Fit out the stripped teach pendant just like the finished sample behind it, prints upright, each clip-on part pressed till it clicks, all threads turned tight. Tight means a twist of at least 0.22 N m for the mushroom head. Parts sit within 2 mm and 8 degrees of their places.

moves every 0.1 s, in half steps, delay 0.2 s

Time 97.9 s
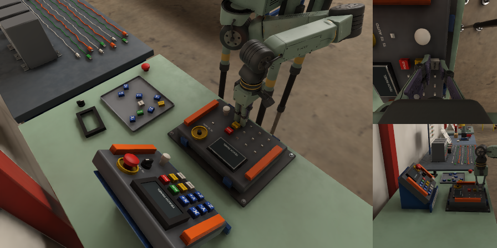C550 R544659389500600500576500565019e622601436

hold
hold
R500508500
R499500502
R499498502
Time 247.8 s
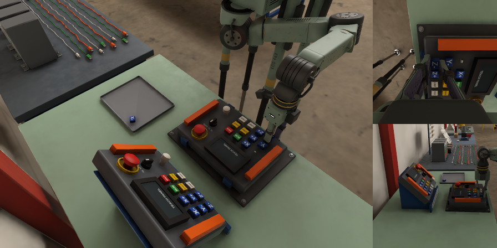C550 R563656368499600499424499435019e624607434

R499508502
R499510502
R500510500
R500512500
R500514500
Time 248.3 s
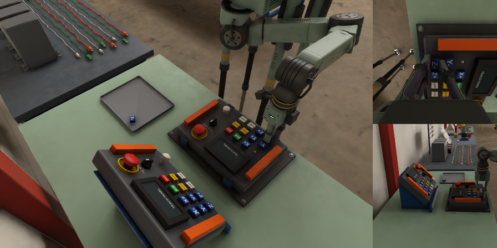C550 R563657368499600499424499435019e624608434

R500516500
R500516500
hold
hold
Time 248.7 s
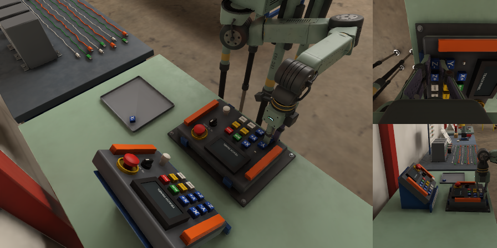C550 R563659368499600499424499435019e624609434

hold
R500506500
R500498500
R500496500
hold
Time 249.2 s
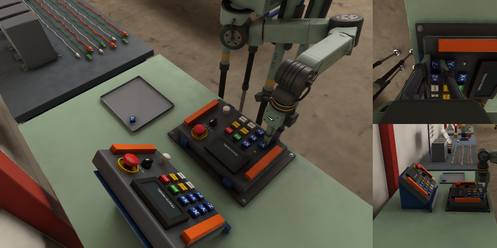C550 R563659368499600499424499435019e624609434

hold
R500498500
R500500500500500500510
R500502500500500500504
hold
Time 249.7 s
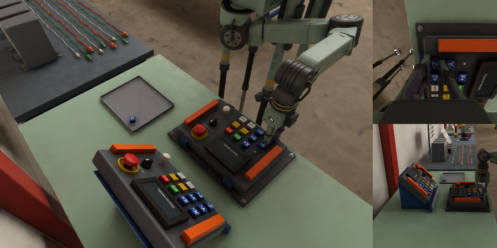C550 R563659368499600500424499435019e624609434

hold
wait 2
R500480500
R497460500
R492446501
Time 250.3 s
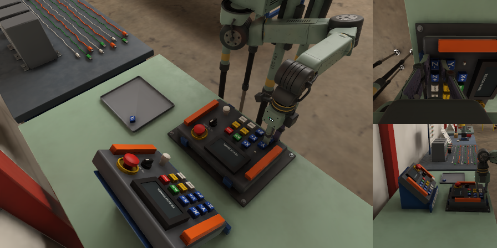C550 R563660368499600500424499435023e624609434

R481444505500502500500
R452462516500508500500
R420486524500512500500
R397498528500514500500
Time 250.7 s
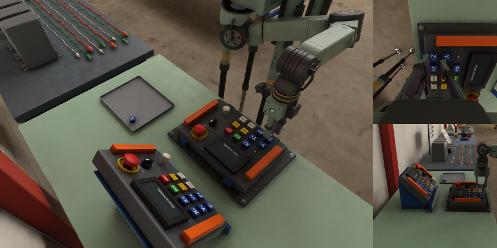C550 R561649369499600500424499435023e622604434

R383500533500516500500
R380500536500516500500e443472443
R378500536500516500500
R380500536502516501500
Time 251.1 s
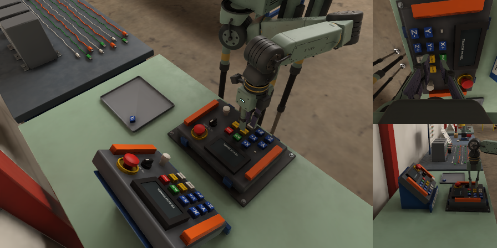C550 R540647375499600499417499444023e615600424

R380500536502516501500
R379500535500516500500e412494434
R378500536499516502500e404518428
R379500535500516503500
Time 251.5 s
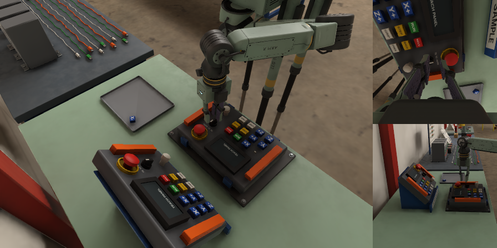C550 R517647382500600500412500453023e599595411

R379500535500518503500
R380500536500516500500
R378500536500516500500
R379500535500516503500
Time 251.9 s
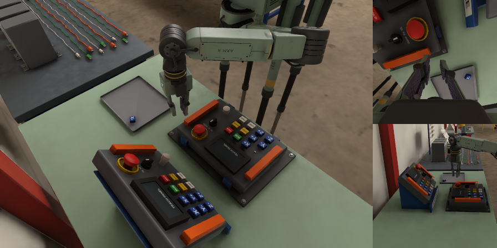C550 R487647390500600500406500466023e576596397

R379502535500516503500
R393514530499516502500
R408530527499514502500
R434548517499510502500
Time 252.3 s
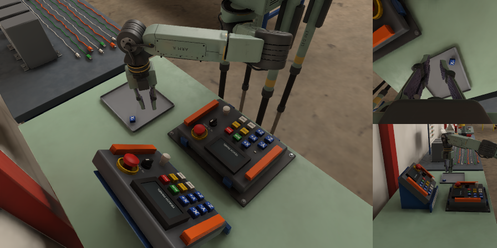C550 R460647398500600500403501477023e550594392

R460560509
R480558502500502503500
R494548501
R500530500
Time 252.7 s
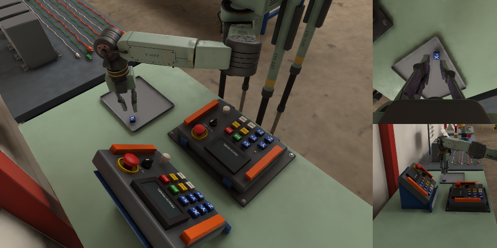C550 R445656403501600500401501485023e534599391

R501514498
R501504498
hold
hold
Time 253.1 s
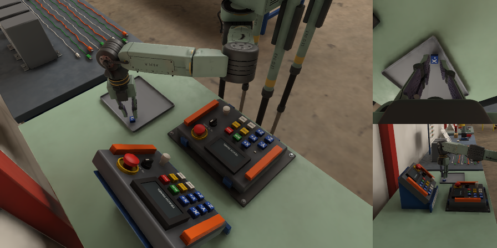C550 R444664403500600500401500485023e534602390

hold
R502510501500500500504
R502520501
R502524501
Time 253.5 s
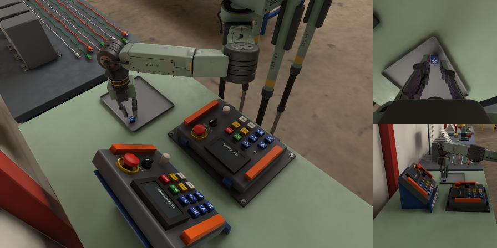C550 R444664403500600500401500485023e534602390

R500522500
R500518500
R500514500
R500510500
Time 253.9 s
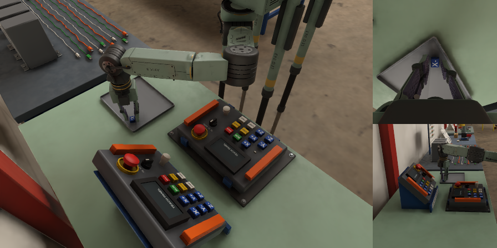C550 R445669403500600500401500485027e534604389

R500506500500500500473
hold
hold
R500498500
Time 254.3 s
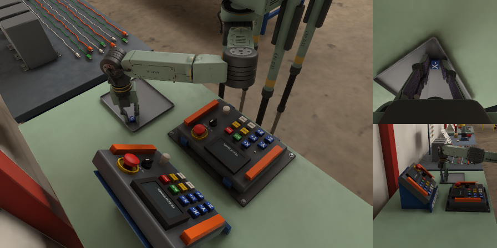C550 R445671403500600500401500485024e534606389

hold
hold
hold
hold
